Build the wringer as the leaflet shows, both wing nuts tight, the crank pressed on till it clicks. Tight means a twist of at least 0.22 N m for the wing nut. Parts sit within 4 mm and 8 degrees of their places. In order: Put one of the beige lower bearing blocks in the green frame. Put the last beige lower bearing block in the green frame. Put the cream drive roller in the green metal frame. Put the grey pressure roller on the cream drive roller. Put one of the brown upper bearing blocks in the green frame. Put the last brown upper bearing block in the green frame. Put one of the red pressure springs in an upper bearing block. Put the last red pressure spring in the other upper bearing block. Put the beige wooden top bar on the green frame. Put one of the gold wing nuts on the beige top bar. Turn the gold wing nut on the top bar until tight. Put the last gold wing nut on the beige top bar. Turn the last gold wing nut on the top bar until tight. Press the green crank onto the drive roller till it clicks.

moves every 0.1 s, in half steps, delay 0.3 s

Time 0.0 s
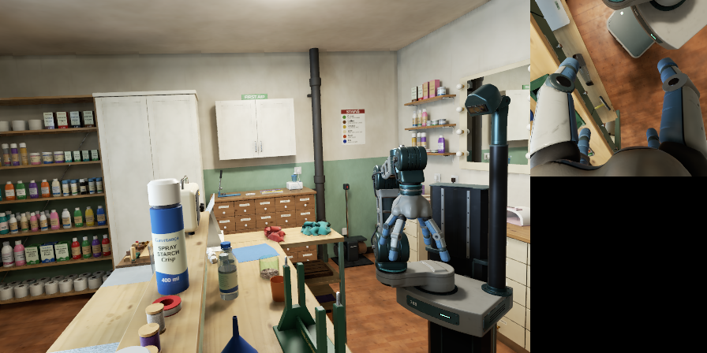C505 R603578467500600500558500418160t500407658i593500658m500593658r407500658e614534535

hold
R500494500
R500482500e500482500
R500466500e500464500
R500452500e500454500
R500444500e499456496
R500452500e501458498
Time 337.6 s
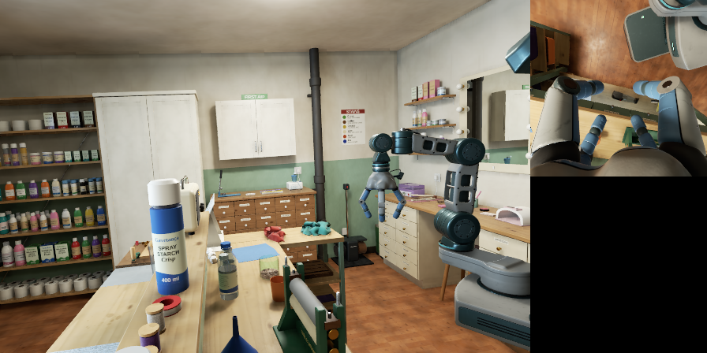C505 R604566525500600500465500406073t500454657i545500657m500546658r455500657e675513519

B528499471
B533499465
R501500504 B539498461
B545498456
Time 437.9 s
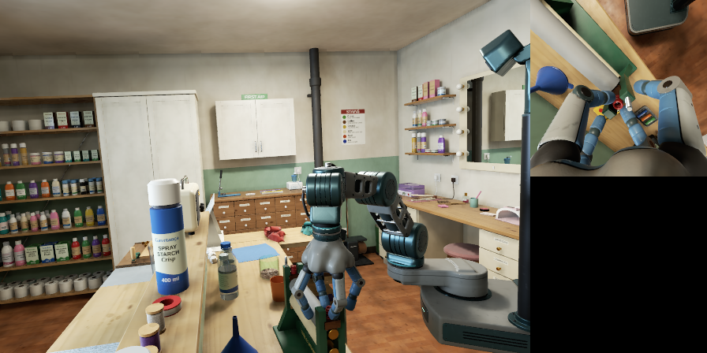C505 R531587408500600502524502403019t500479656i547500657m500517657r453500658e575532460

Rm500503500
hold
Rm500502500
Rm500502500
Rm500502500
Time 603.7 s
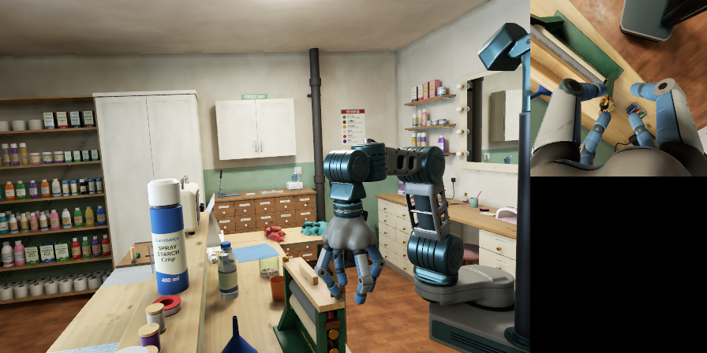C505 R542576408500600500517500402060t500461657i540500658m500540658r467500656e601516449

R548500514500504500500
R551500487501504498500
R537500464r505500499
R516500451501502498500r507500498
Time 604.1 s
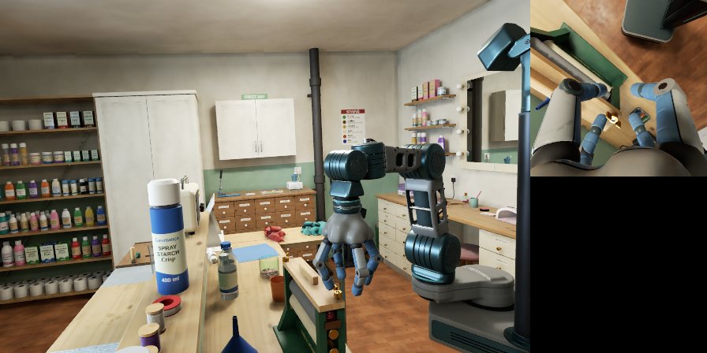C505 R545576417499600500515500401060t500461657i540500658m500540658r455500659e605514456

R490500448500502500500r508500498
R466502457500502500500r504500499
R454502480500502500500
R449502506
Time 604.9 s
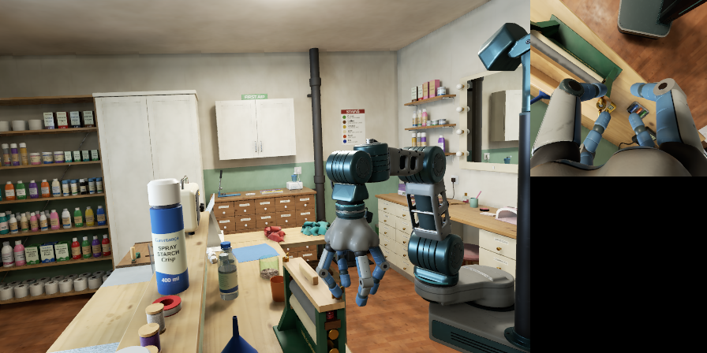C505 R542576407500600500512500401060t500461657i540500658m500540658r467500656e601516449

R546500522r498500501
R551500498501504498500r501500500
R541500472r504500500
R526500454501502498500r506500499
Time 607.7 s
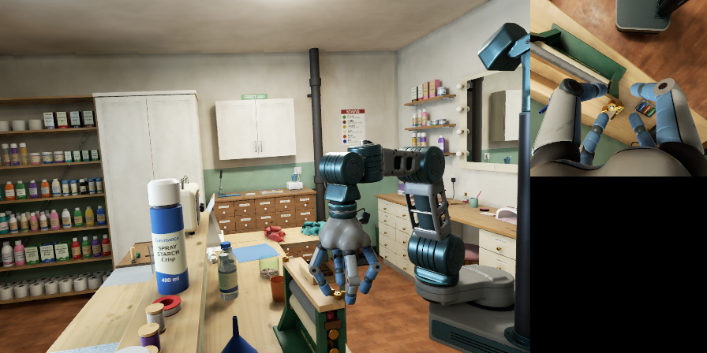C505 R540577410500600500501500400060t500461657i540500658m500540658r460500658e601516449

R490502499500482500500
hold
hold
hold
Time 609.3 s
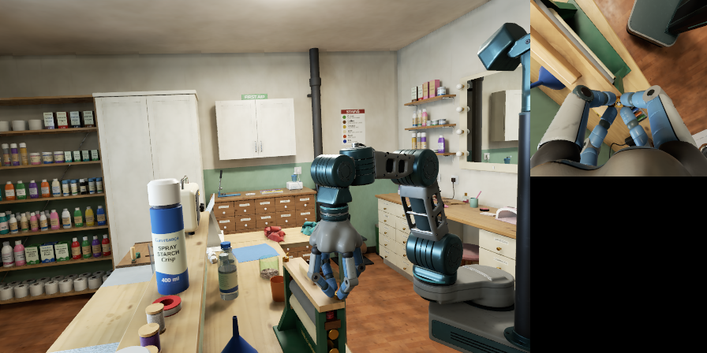C505 R536578410500600500530500405012t500483654i516500654m500515653r485500654e596517448

R500498500500532500500t500508496i482500489m500485491r516500490
R500498500500548500500t500509495m500484490r517500489
R500498500500564500500i481500488
R500498500500574500500i480500487m500483489r518500488
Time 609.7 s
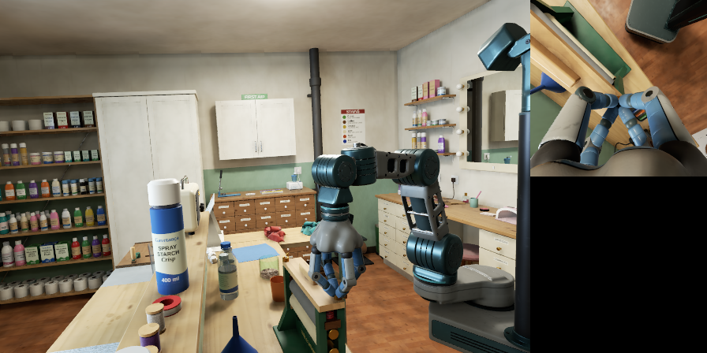C505 R536578410500600500521500402007t500486653i514500654m500512653r487500653e597517448

R500498500500578500500
R500498500500578500500
R500498500500576500500
R500498500500574500500e508498488
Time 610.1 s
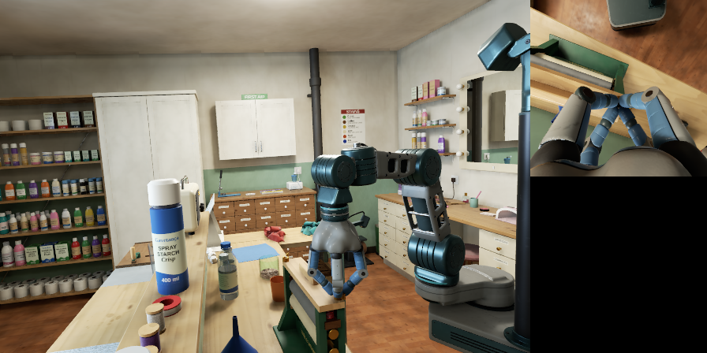C505 R536578410500600500474500403007t500486653i514500654m500512653r488500653e597517447

R500498500500566500500t500509495
R500498500500558500500
R500498500500550500500r519500488
R500498500499544502500
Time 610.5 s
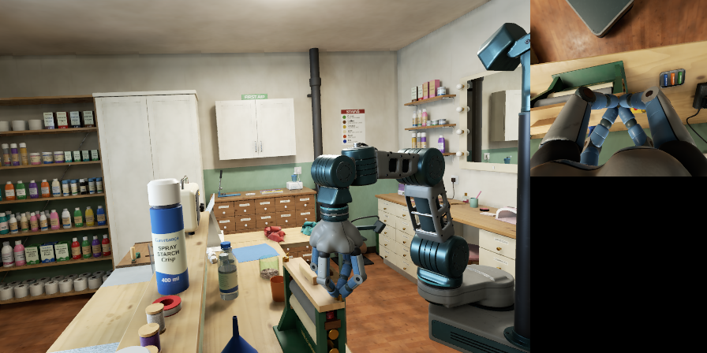C505 R536578410500600500428500431006t500487653i514500654m500512653r487500653e599517445

R500498500499538502500
R500498500500532500500
R500498500500522500500
R500498500500516500500t500507496
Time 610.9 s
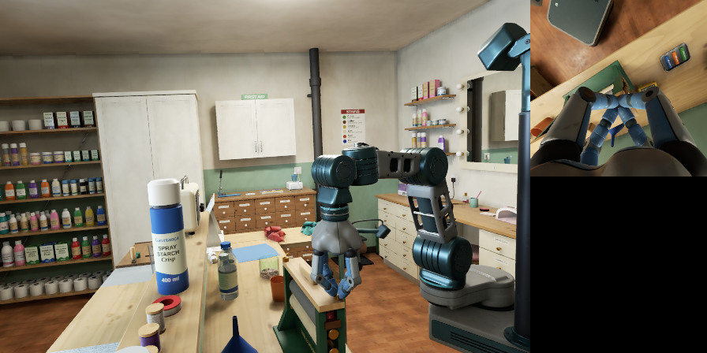C505 R536578410500600500409500459005t500487653i514500654m500511652r487500653e599516444

Rm500484490
hold
Ri479501487r520501487
Ri479501487r520501487
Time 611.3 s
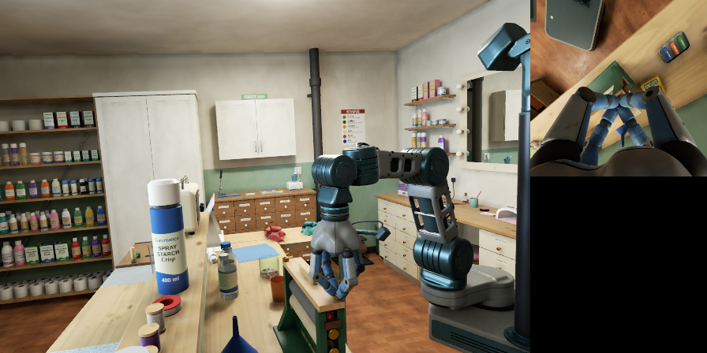C505 R536578410500600500404500471005t500488653i515500654m500511652r486500654e600516444

Rt500505498i484501491m500488493r515501491
R500498500500498500500t500502499i494500497m500496498r505500497
R500498500500494500500t500499500i501500500m500501500r499500500
R500498500500496500500t500497500i503500500m500503500r497500500
Rt500496500i504500500m500503500r496500500
hold
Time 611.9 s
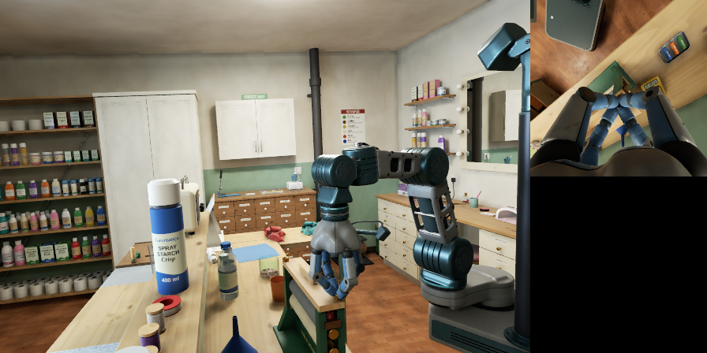C505 R536578410500600500405500470006t500487653i515500654m500512653r486500654e600516444

Rt500499500
R500498500t500494501i507500500m500507501r494500501
R500496500t500484503i518500502m500518503r484500503
R500490500t500483503m500518503r484500502
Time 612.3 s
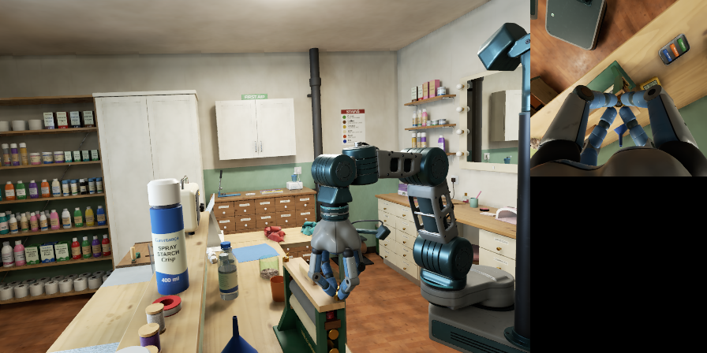C505 R536578410500600500405500468013t500483653i519500654m500515653r482500654e600516444

R500478506t500487502i511500502m500514503r487500502e506500496
R504468514499498502500t500494501m500508501e520496479
R508466532499494510500t500497501i502500501m500505501e543490491
R514470553497490522500e568480531
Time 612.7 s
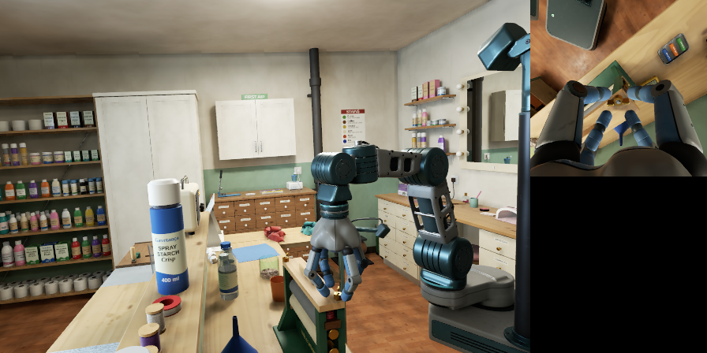C505 R536576410500600500405500468045t500467656i534500656m500531656r468500656e599516444

R517484588494488536500e609478579
R521492606493486546500e635490594
R525494608496484537500
R523496609504484520500
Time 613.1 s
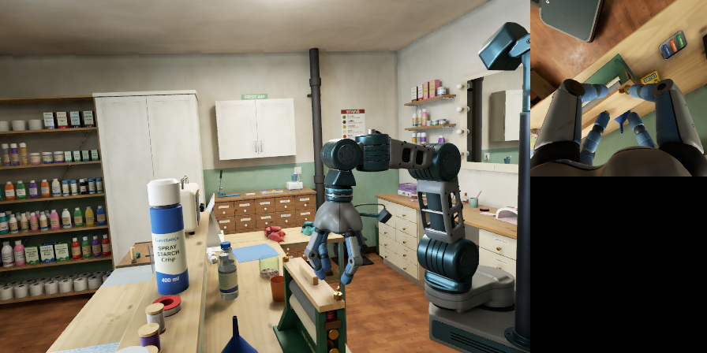C505 R537569418489599498408489463055t500463657i537500657m500537657r464500657e607514445

R515498613513486504500
R513498612520488498500
R510498609523488495500r499500500
R506498609521486494500
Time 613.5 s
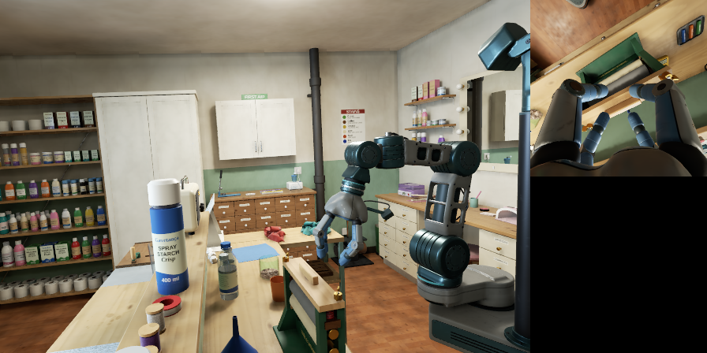C505 R541568441467594494417468454055t500463657i537500657m500537657r464500657e631514462

R504498613518486496500
R504498613516488497500
R509496613516488497500
R511496611515486494500
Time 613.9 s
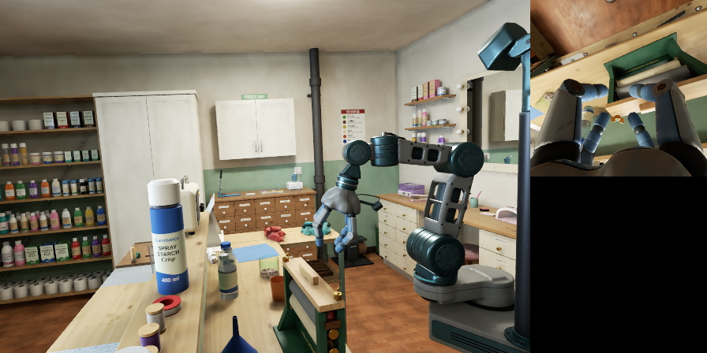C505 R543568465470595504422478441055t500463657i537500657m500537657r463500657e634515463

R518498609515486494500
R523498609512486496500
R529498609511486499500
R532498608510486501500
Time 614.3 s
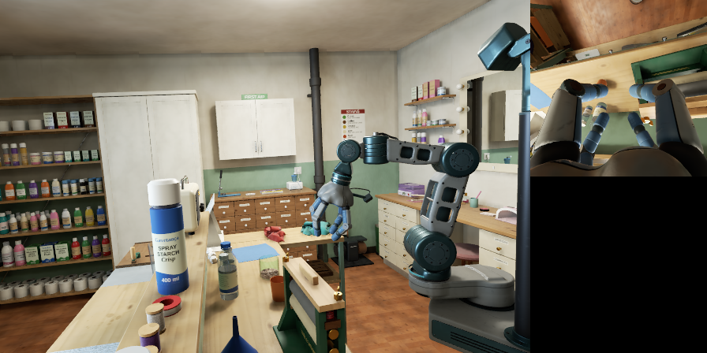C505 R545567489471595511428486432055t500463657i537500657m500537657r463500657e634515466

R529498596509488503500
R522498579509490505500
R515498556507492504500
R509500537
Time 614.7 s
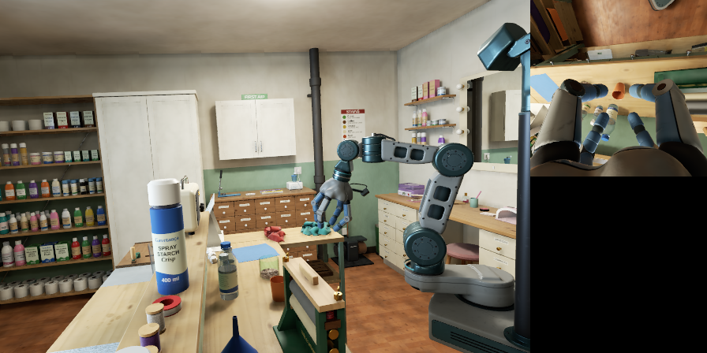C505 R551567511471594515436492424055t500463657i537500657m500537657r463500657e635515471

R505500516502498501500
hold
R500498500
hold
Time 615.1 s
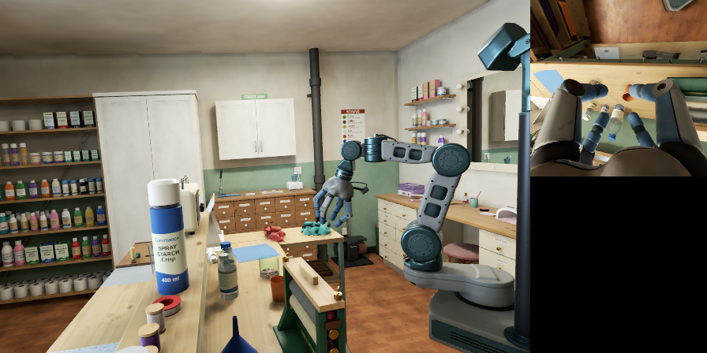C505 R554566522468593517440494420055t500463657i537500657m500537657r463500657e637516474

hold
B503500496
B509500490
B515500481
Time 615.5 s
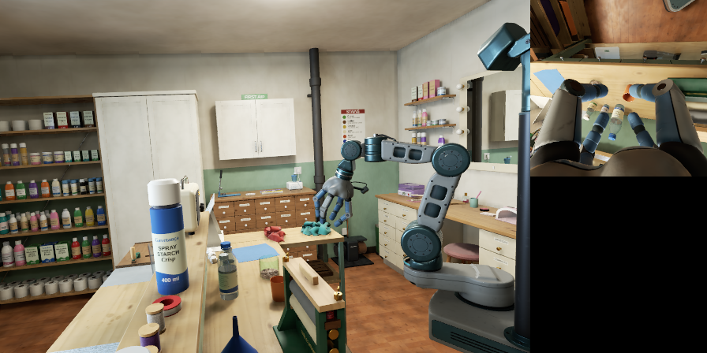C505 R554566522467593517440494420055t500463657i537500657m500537657r463500657e637516475

B521499474
R501500503 B527499466
B533499461
B538498455
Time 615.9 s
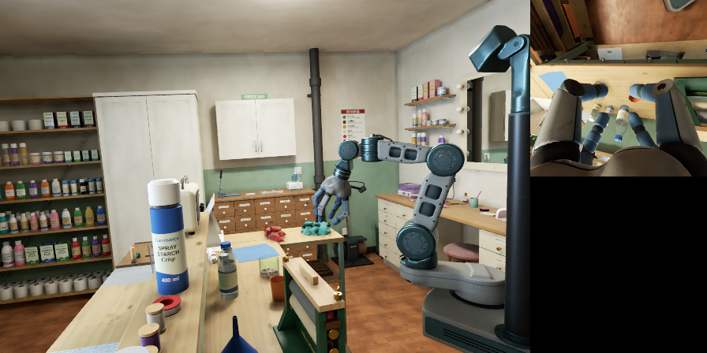C505 R553566530468593519437494422055t500463657i537500657m500537657r463500657e635516478

R499502502 B544498448
B549498443
B553497438
R501500503 B556496432
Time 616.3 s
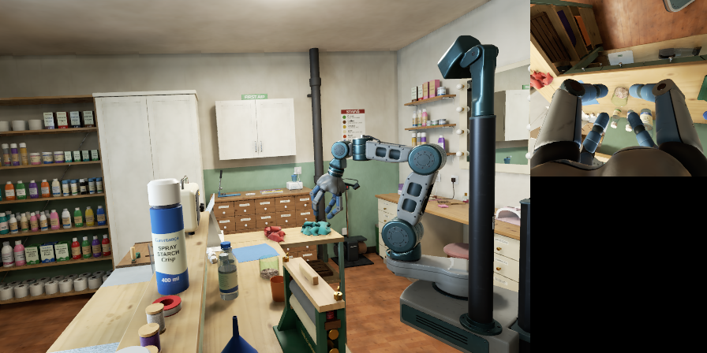C505 R555566556471593523428494431055t500463657i537500657m500537657r463500657e629516493

B560496429
B563496427
B565495423
B567495419
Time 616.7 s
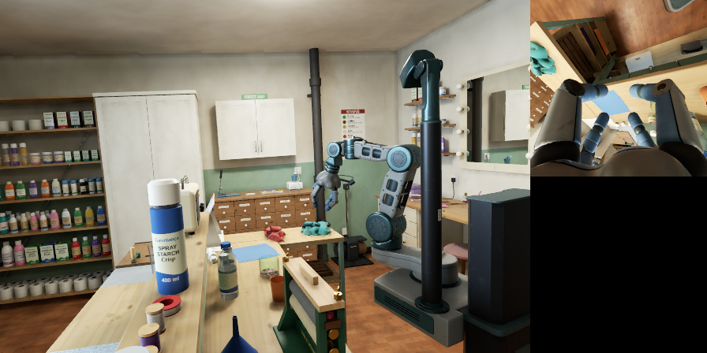C505 R562566596476593528416494447055t500463657i537500657m500537657r463500657e623516518

B569495419
R502500501 B570494418
B570494417
B570494419
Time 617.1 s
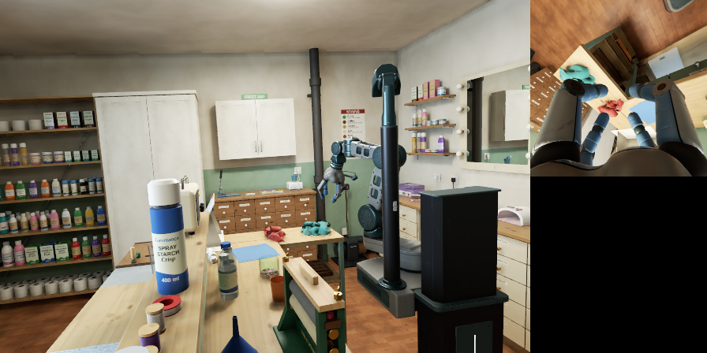C505 R581566640483593533405494468055t500463657i537500657m500537657r463500657e622516550

B569495421
B567495422
B565495423
B563495425
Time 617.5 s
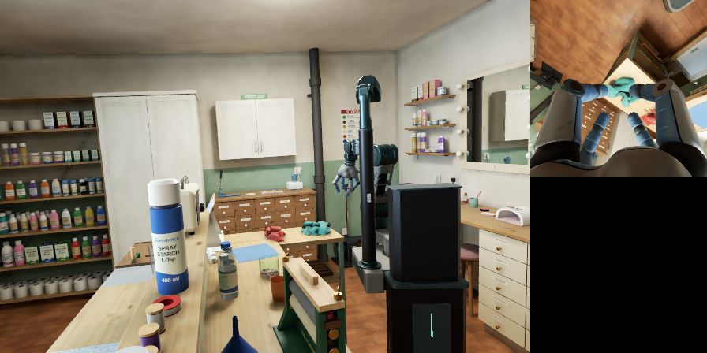C505 R613566682492593536400494493055t500463657i537500657m500537657r463500657e629516584

B560495430
B556496435
B552496441
B547497445
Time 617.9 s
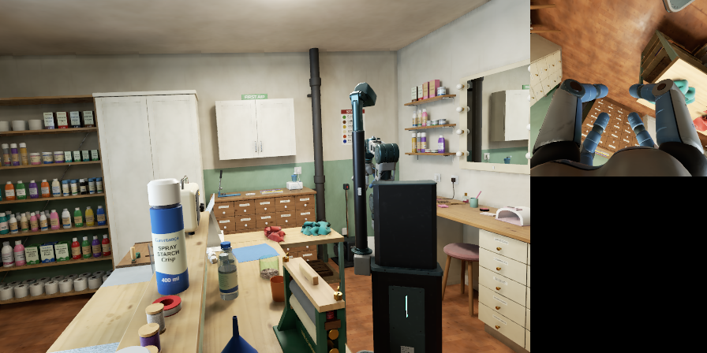C505 R651566711501593537402494517055t500463657i537500657m500537657r463500657e644516613

B542497451
B538497457
R498498499 B532498464
B526498472
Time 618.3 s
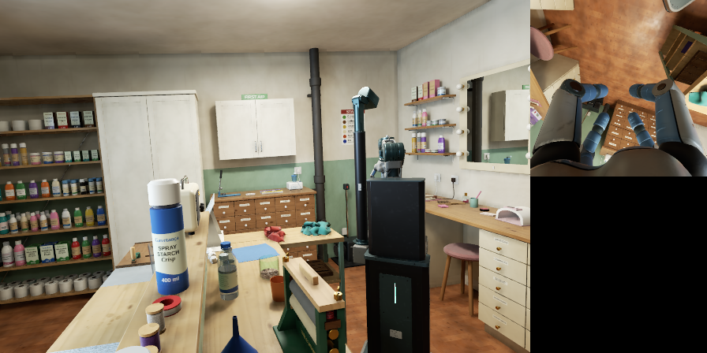C505 R684567728507593536406494534055t500463657i537500657m500537657r463500657e660516633

B520499480
B514499487
R496500499 B508499493
hold
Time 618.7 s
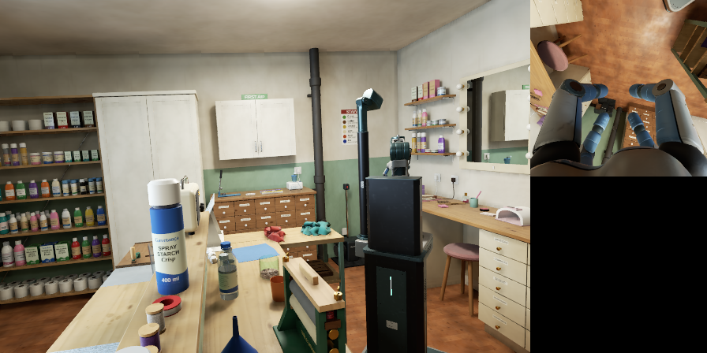C505 R706566735511593535411494545055t500463657i537500657m500537657r463500657e672515644

hold
hold
hold
B500500500
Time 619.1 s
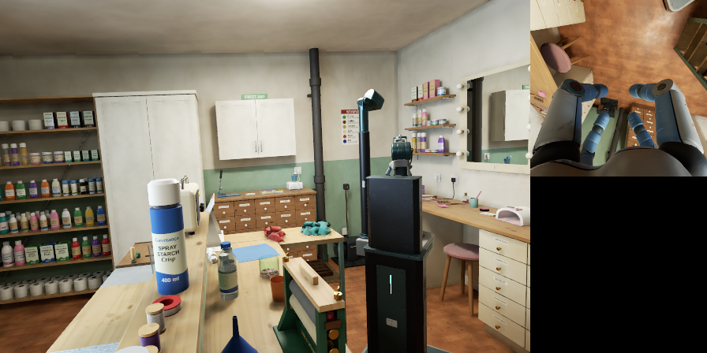C505 R709566736512593535411494546055t500463657i537500657m500537657r463500657e676516647

B502500502
B505500505
B509500509
B513500514
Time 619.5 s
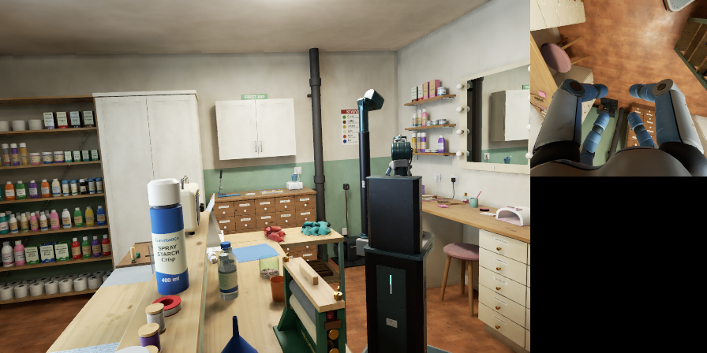C505 R709566736512593535411494546055t500463657i537500657m500537657r463500657e675516647

B517500519
B521501524
R499500502 B525501529
B529501532
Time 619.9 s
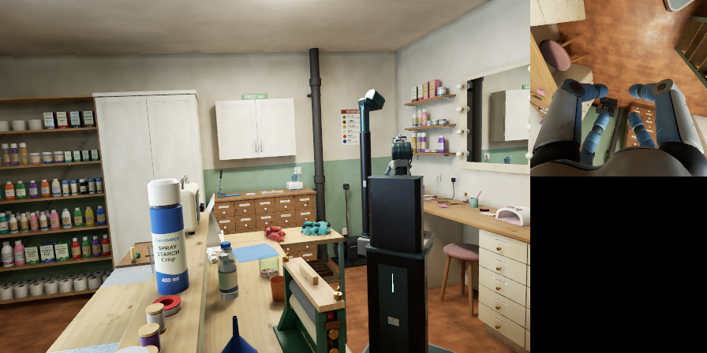C505 R710566741511593535411494544055t500463657i537500657m500537657r463500657e677516650

B533502535
B537502540
B541502542
B544503544
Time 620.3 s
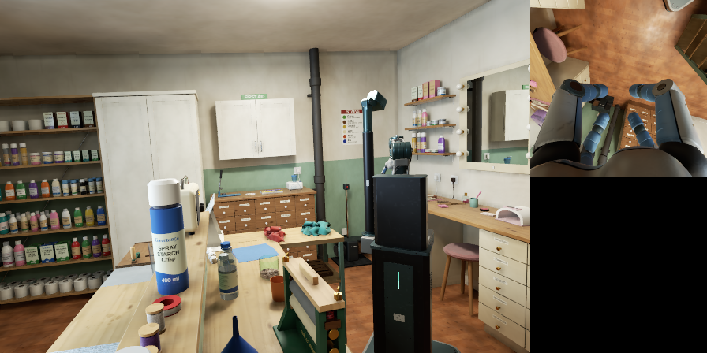C505 R708566753509593536408494538055t500463657i537500657m500537657r463500657e681516659

B547503547
R498500499 B550504548
B554504549
B557504550
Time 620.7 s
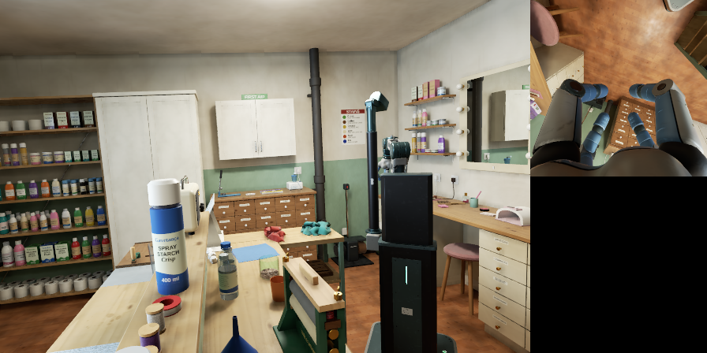C505 R701566772504593537404494527055t500463657i537500657m500537657r463500657e686516675

B559504551
B561504554
B564504555
B566505557
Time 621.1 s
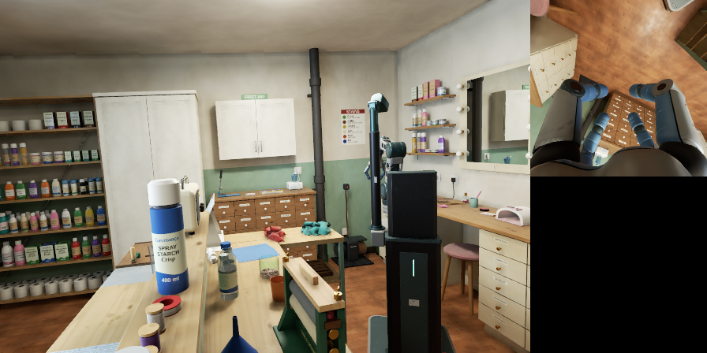C505 R690566795499593537401494512055t500463657i537500657m500537657r463500657e690516697

B568505559
R498500499 B569505559
B570505559
B572505562
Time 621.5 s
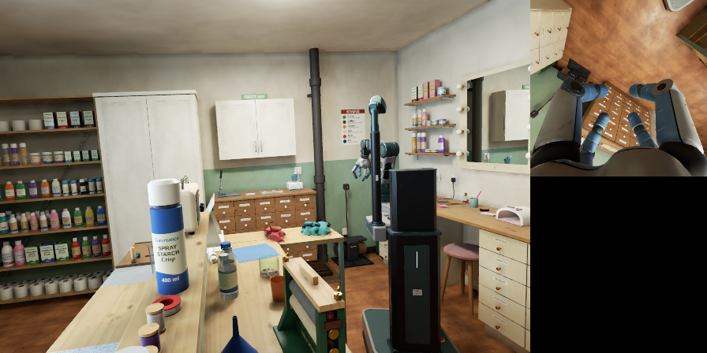C505 R672566821492593536400494493055t500463657i537500657m500537657r463500657e690516723

B574505563
B574505564
B574505565
B575506566
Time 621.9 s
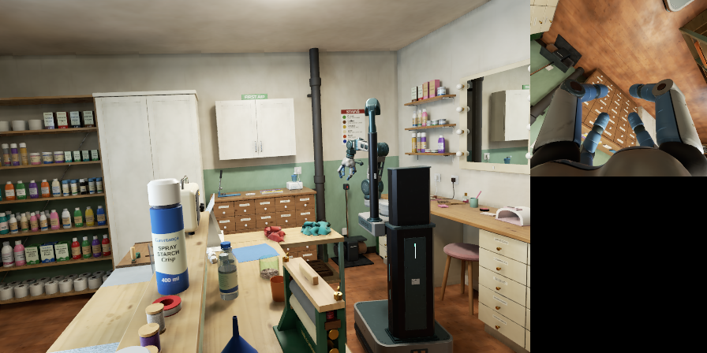C505 R649566845485593534403494475055t500463657i537500657m500537657r463500657e685516752

B575506566
B575505564
B575505563
B575505564
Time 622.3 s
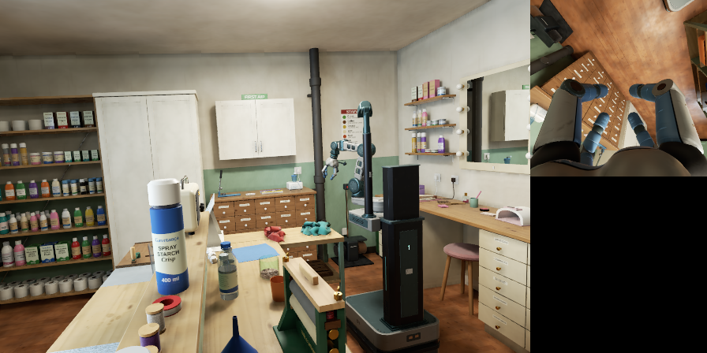C505 R619566864479593530411494455055t500463657i537500657m500537657r463500657e674516781

R498500499 B574505563
B572505561
B571505561
B570504559
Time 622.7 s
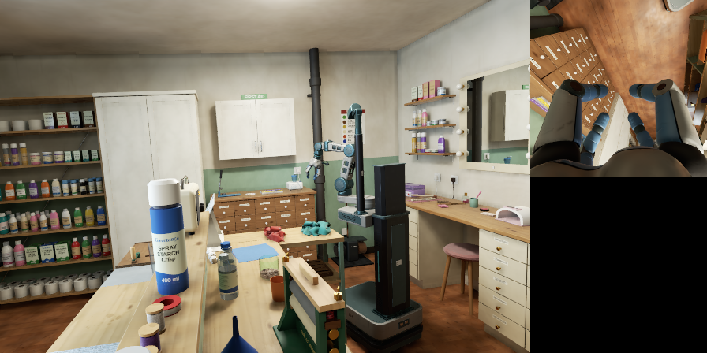C505 R586566878473593525422494438055t500463657i537500657m500537657r463500657e657516808

B568504556
B567504556
B565503554
B562503551
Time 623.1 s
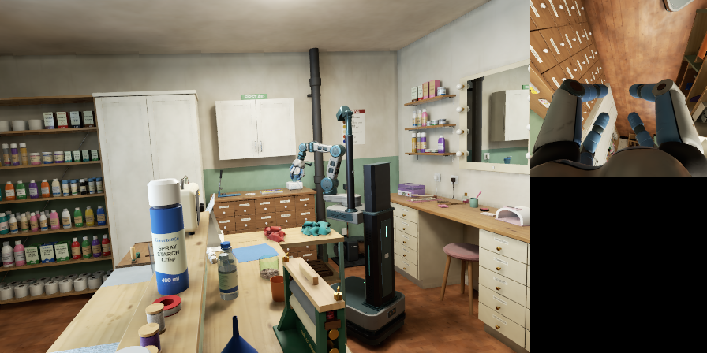C505 R553566884469593519435494424055t500463657i537500657m500537657r463500657e635516829

B560503550
B558503549
B555502546
B552502543
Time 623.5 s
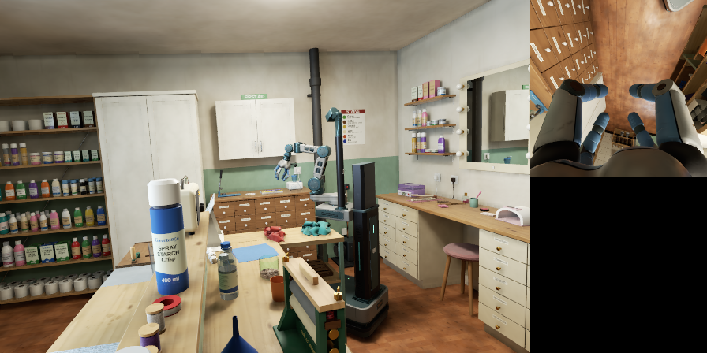C505 R522566884466593513450494414055t500463657i537500657m500537657r463500657e613516845

B549502541
R500500500 B545502539
B542501535
B539501532
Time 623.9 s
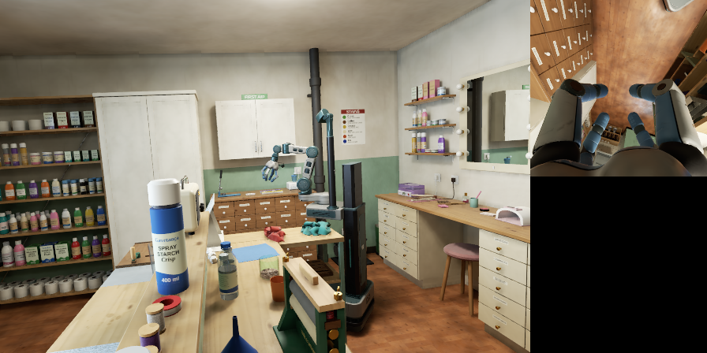C505 R497566880464593508463494407055t500463657i537500657m500537657r463500657e592516855

B536501530
B532501527
B528500522
B524500519
